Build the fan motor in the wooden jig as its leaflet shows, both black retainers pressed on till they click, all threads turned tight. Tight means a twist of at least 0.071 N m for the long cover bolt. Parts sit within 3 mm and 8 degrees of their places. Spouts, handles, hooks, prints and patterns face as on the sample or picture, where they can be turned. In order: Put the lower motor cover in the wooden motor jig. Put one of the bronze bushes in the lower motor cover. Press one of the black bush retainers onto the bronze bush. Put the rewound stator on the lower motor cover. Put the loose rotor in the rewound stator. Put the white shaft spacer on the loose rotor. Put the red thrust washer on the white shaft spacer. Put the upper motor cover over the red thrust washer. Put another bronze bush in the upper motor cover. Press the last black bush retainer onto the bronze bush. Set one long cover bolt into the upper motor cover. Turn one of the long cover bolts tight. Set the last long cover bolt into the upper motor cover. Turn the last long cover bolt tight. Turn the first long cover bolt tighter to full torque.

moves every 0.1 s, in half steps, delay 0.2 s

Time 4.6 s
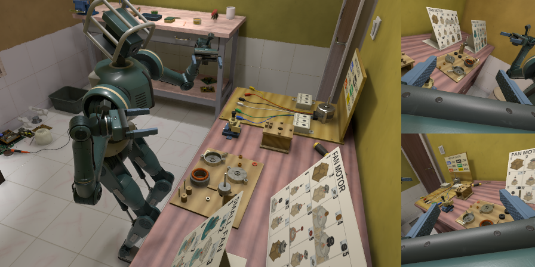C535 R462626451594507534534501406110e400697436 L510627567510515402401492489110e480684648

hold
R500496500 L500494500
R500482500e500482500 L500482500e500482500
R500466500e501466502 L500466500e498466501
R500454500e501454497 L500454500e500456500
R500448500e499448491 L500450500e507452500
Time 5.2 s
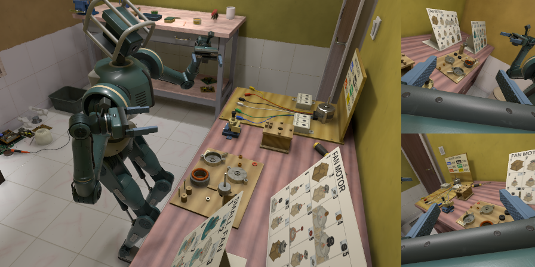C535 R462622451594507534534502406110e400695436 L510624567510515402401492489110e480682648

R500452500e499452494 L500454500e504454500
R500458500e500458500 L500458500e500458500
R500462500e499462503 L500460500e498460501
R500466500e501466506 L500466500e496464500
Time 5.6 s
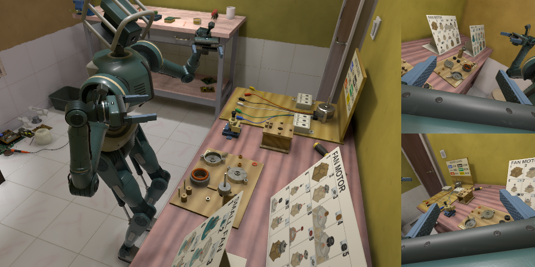C535 R462612451594507534534501406110e400684435 L510613567510515402401492489110e481672648

R500478500e501478513 L500478500e490476499
hold
hold
hold
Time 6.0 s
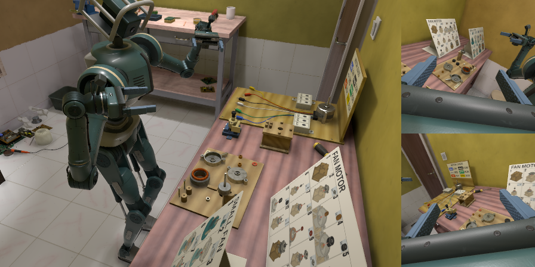C535 R462605451594507534534501406110e400677436 L510607567510515402401492489110e480664648

hold
hold
L500500500
L501502497502502499500
L499504491503504498500
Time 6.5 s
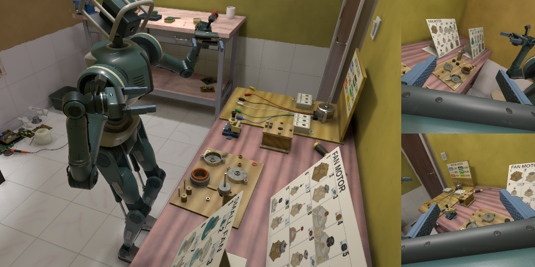C535 R462606451594507534534501406110e400677437 L510607567510515402401492489110e480664648

L497508483507506496500
L495514475509508492500
L492518470513510490500e517484497
L491522466517512490500e521476497
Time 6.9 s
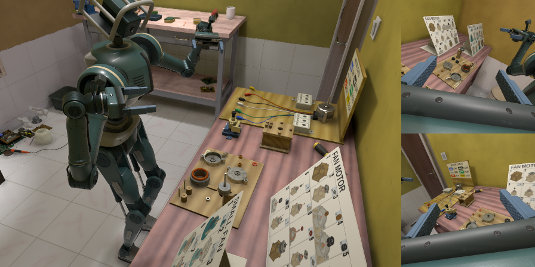C535 R462606451594507534534501406110e400677437 L510608564507519402400495492110e481663648

L489526462520514486500e524472493
L487532459521518485500e525470492
L486540457525520483500e529468490
L485544460528520481500e529464490
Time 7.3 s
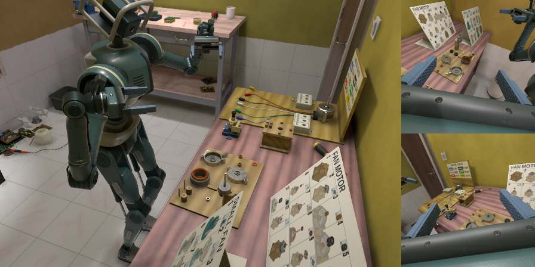C535 R462606451594507534534501406110e400677436 L507614556499531405400505503110e486659646

L485550463530520480500e528458488
L488554468532522479500e528454488
L489560474535522477500e526454489
L492562482536522479500e524448490
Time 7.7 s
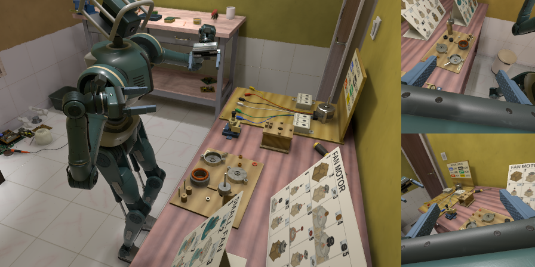C535 R462606451594507534534501406110e400677436 L504624547491552415404517521110e492651644

L495566491536524479500e521446492
L503566501537522480500e518450492
L506564510537520480500e514448492
L508562518537520480500e511448496
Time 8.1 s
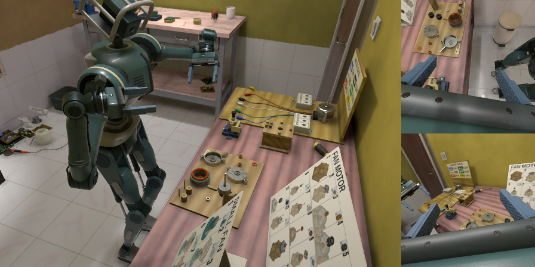C535 R462606451594507534534502406110e400677436 L503640544488577438414523546110e499637641

L514558527538518482500e510448494
L518554534537516485500e507450496
L518546538534516487500e505452497
L520540542532514488500e500452500
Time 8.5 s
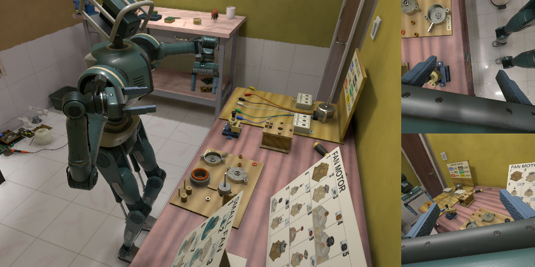C535 R462606451594507534534502406110e400677436 L505652549491592461424519562110e500629640

L521534543529512490500e499458498
L520528542525510492500e497464499
L518522538524506493500e497468499
L516516535520504495500e499478498
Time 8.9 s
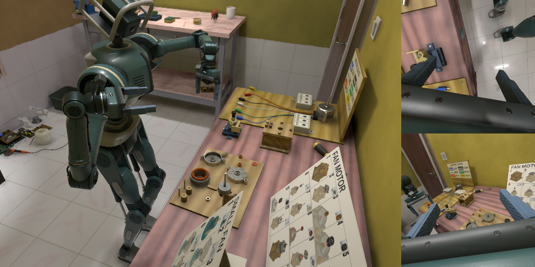C535 R462606451594507534534501406110e400677437 L510661558496599484432509573110e501618640

L512510528514504496500e497480499
L509508520511504498500e499486498
L504504511506502499500e499492498
L500502504
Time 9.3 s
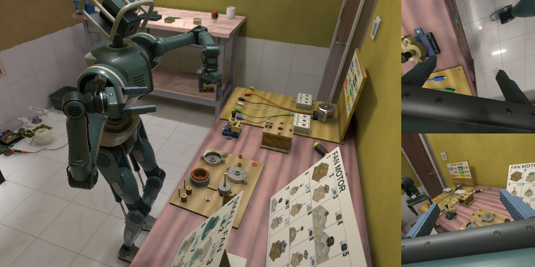C535 R462606451594507534534501406110e400677437 L513664566499600499436501577110e500612640

L499500503502500499500
L500500500
hold
hold
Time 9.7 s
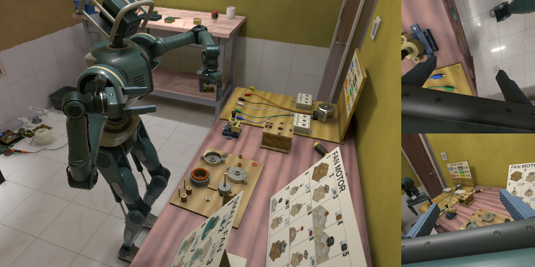C535 R462606451594507534534501406110e400677436 L513664566500600500436500577110e500612640

B499501495
B496504483
B493508467
B490512453
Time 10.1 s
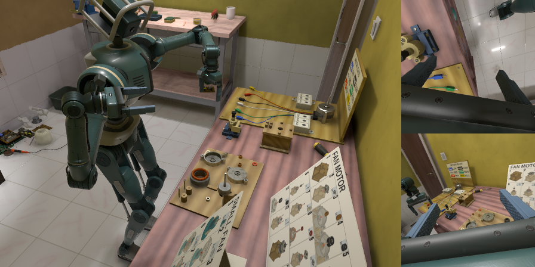C535 R461606450594507533533502406110e399677437 L513665565500600500437500578110e500612640

B488515442
B487516436
B486517431
B486517432
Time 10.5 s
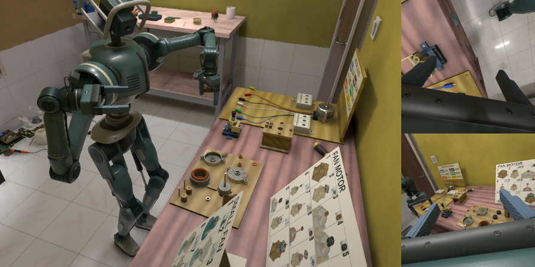C535 R441606450598507518518501402110e381677444 L511664556500600500450500586110e509612632

B487517436
B489515442
B491512453
B493508466
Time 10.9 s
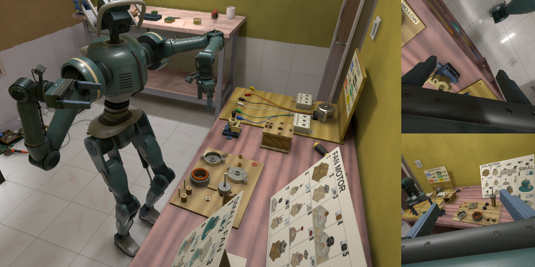C535 R414606455600507496495501400110e351677465 L505664542500600500470500595110e521612615

B496504481
B500502492
B506505488
B514510473
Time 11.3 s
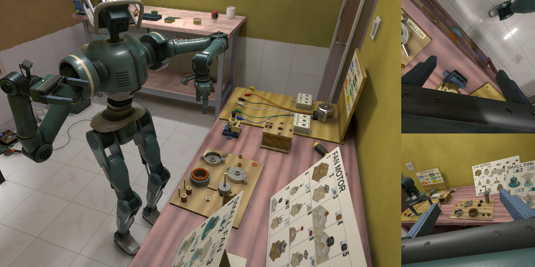C535 R405606458599506488488501401110e344677472 L503664538500600500477500597110e524612610

B521515457
B526519445
B530521437
B533523432
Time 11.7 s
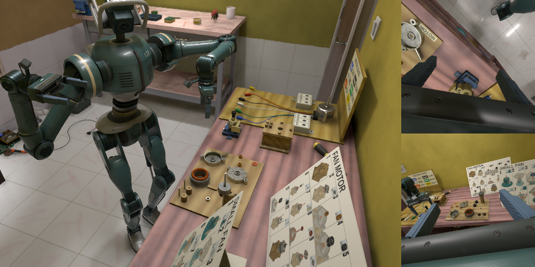C535 R403606457597507477476501403110e343677479 L509664525500600500489500599110e539612594

B533523431
B531522434
B528520441
B524517450
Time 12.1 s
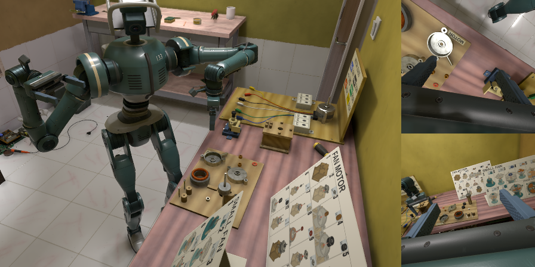C535 R397606458590507457457501410110e343677492 L515665502500600500510500600110e558612563

B517513464
B510507478
hold
hold
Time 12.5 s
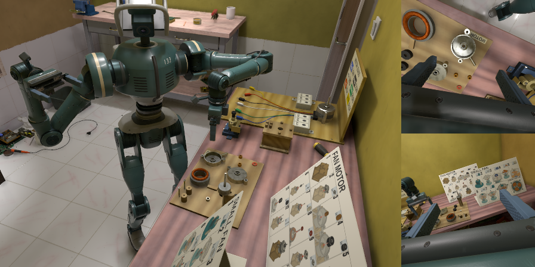C535 R394606458584507447447502415110e344677498 L517665489500600500521500598110e566612546

hold
hold
hold
R500500500
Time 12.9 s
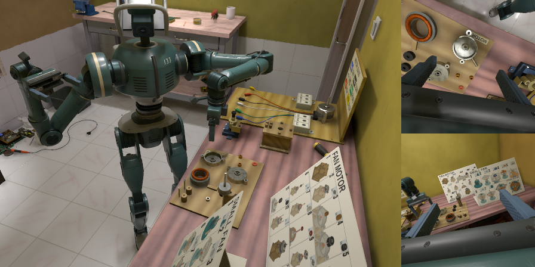C535 R393606459584507447446501416110e344677499 L516664489500600500522500598110e566612544

hold
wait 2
E511502
E536506
E570511
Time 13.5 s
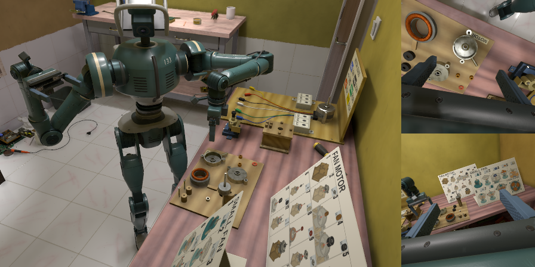C535 R393606459584507447446501416110e344677499 L516664489500600500522500598110e566612544

E602516
E623519
E630520
E620519
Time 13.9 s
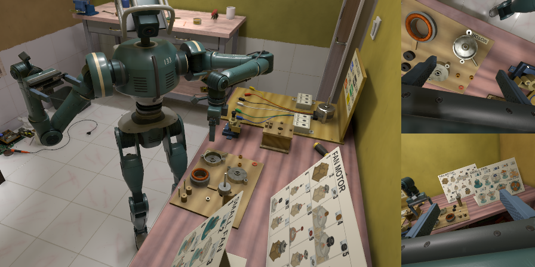C535 R393606459584507446446501416110e344677499 L516664489500600500522500598110e566612544

E597515
E562510
hold
hold
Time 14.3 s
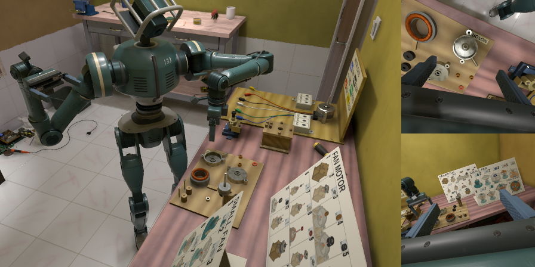C535 R393606459584507447446501416110e344677499 L516664489500600500522500598110e566612544

hold
hold
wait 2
L499520498500500500482
L500540496
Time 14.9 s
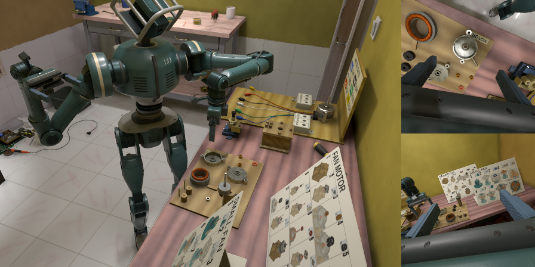C535 R393606459584507446446501416110e344677499 L516664489500600500522500598110e566612544

L500560493
L500572493
L498576494
L498572494
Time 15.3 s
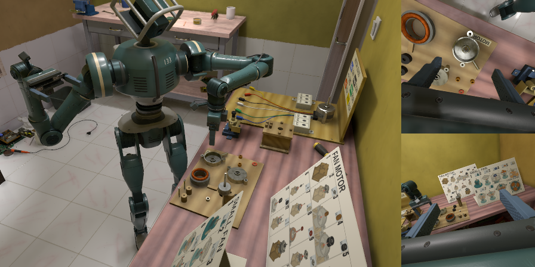C535 R393606459584507446446501416110e344677499 L516672488500600500522500598092e566615543

L501556494
L501538494
L501518497
L498506501
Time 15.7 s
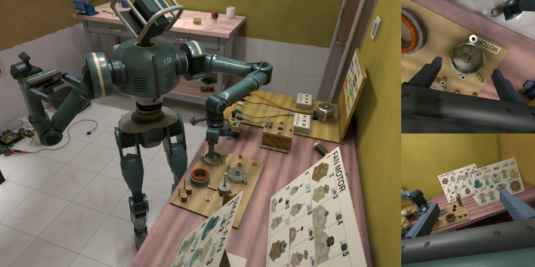C535 R393606459584507446446501416110e344677499 L516689486500600500522500598092e566623541

hold
hold
L502514499499502503500
L502526499
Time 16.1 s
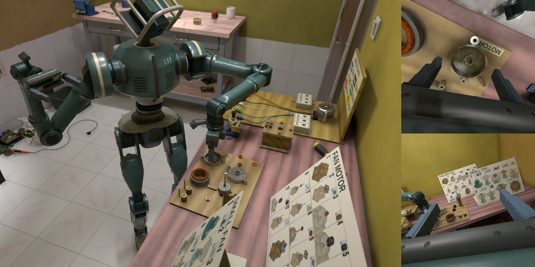C535 R393606459584507446446501416110e344677499 L516690486500600500522500598092e566624541

L501530502500500500500
L501526502
L500520500e498504497
L500514500e497500495
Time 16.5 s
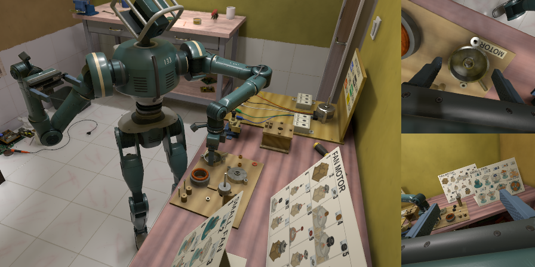C535 R393606459584507447446501416110e344677499 L516695487499600500523500597092e566626541

L500506500
L500502500
hold
hold
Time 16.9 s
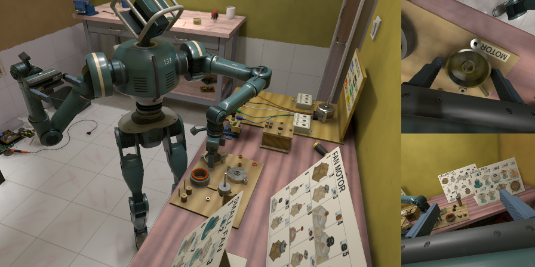C535 R393606459584507446446502416110e344677499 L516698487500600500523500597092e566627541

L500500500500500500480
hold
hold
hold
hold
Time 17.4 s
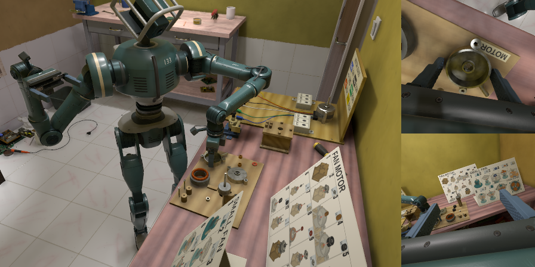C535 R393606459584507447446501416110e344677499 L516698487500600500523500597081e566627541

hold
L500490500500498500500
L500470500500496500500
L519458504500480500500
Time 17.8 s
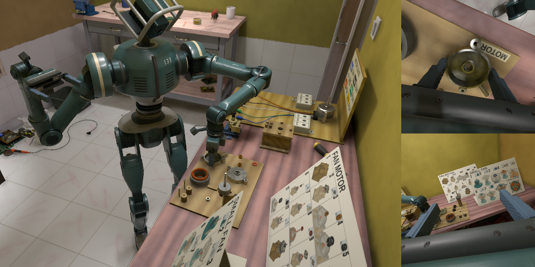C535 R393606459584507446446501416110e344677499 L516698487500600500522500597075e566627541

L553458514500456500500
L581462520501438502500
L594464521500430500500
L595468523500430500500
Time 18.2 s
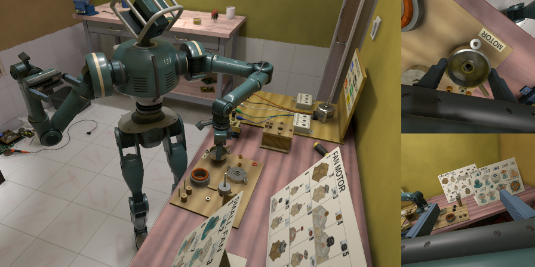C535 R393606459584507447446502416110e344677499 L524689488500600500499500600075e568624546

L594468526500430500500
L594466528500430500500e510484565
L592466534502430499500
L588468539502430499500
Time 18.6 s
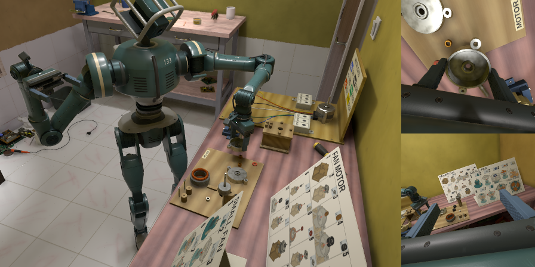C535 R393606459584507447446502416110e344677499 L545682494499600499447500585075e572622562

L585468545500430500500
L583466549500428500500
L582468555500430500500
L578468557500432500500
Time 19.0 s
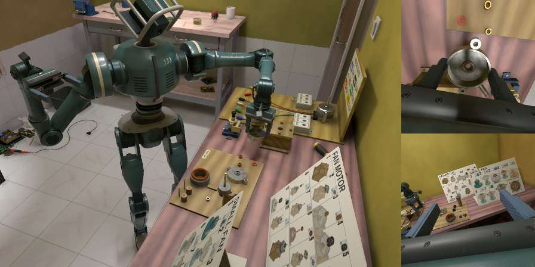C535 R393606459584507447446501416110e344677499 L564675503500600499411500545075e574620576

L576468561502430499500
L573478560502432499500
L570490558500436500500
L555506546500446500500
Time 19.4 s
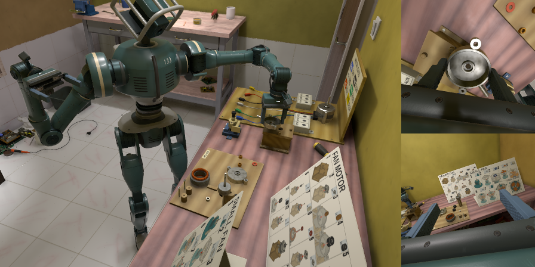C535 R393606459584507447446501416110e344677499 L582668516500600499400500493075e572620589

L532520525500462500500
L513522509500480500500
L504512502502492499500
hold
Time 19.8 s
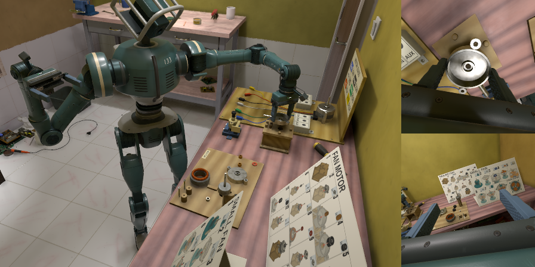C535 R393606459584507447446501416110e344677499 L592670525500600499409500458075e571621596

L500498500500500500500
hold
L501502497
L501506494500502500500
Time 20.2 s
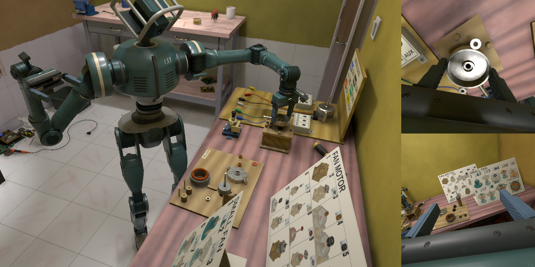C535 R393606459584507447446501416110e344677499 L592671525500600500410500456075e571621597

L503508493
L505510492498502501500
L503508493
L502506496
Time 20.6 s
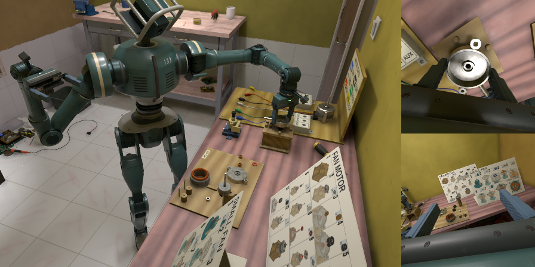C535 R393606459584507446446501416110e344677499 L593672524500600499410500457075e571621596

L501506497
L499510498
L500516500
L500522500
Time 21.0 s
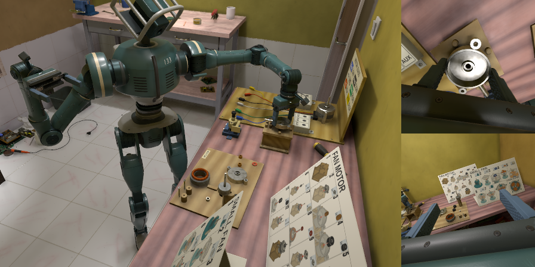C535 R393606459584507447446501416110e344677499 L593674523500600499410499457075e571621595

L500522500
L500516500
hold
hold
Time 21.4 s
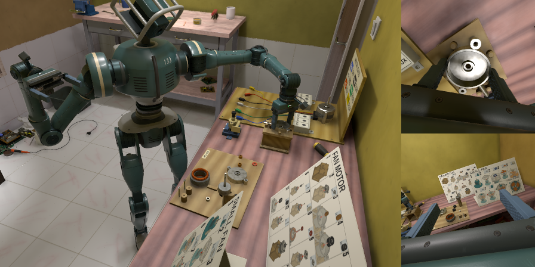C535 R393606459584507447446501416110e344677499 L593678523500600499410499457075e571622595

hold
L500504500500500500511
hold
hold
hold
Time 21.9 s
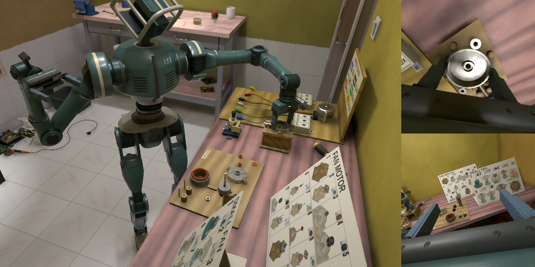C535 R393606459584507447446501416110e344677499 L593679523500600500410500457084e571622595

L500494500
L500486500
L500480500
L500474500
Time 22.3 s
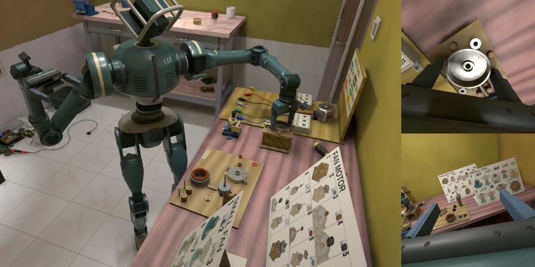C535 R393606459584507447446501416110e344677499 L593678523500600499410500457086e571622595

L500476500
hold
hold
hold
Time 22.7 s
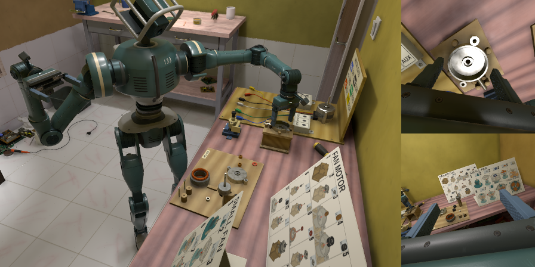C535 R393606459584507446446501416110e344677499 L593673523500600499410500457086e571622595

L487482491494496499460
L471468480490490495460
L447476465485484491460
L426496450482478490460
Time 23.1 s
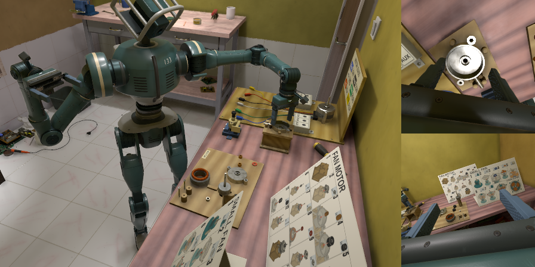C535 R393606459584507447446501416110e344677499 L591671521501600496411499455075e571621595

L417512444481478488464
Re498500501 L417518444480478487500e505494478
L415520445480478487500e508492464
L418520445481476486500e510496444
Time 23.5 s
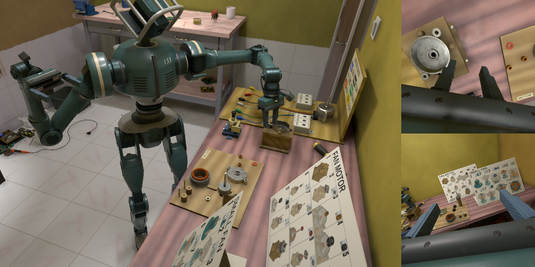C535 R393606459584507446446501416110e344677499 L575671510512598484418500442039e571621595

L421526446483476485500e511498427
L424532447483478485500
L433548455483478485500
L449560464485478484500
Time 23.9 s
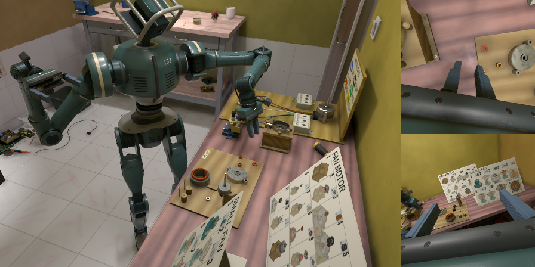C535 R393606459584507446446501416110e344677499 L557676498527593474429501429026e573620583

L470556479487482487500
L487546491490488492500
L499526498
hold
